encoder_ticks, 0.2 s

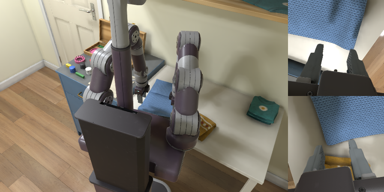R joints -16 33 17 119 -10 7 -62, 379 -104 836, 6 -1 -100, 100 -3 6, 44. L joints -13 26 30 109 -4 11 -74, 391 115 837, 7 0 -100, -100 3 -7, 44. Torso joints 688. Base. Camera -506 -231 1751, 69 26 -68, 35 -94 0
1867,2427,2240,3403,1931,2131,1343,44,1898,2343,2392,3290,1999,2173,1203,44,688,0,0,2048

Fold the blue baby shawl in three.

1855,2413,2274,3415,1889,2107,1397,44,1894,2337,2409,3311,1995,2148,1212,44,688,0,0,2048
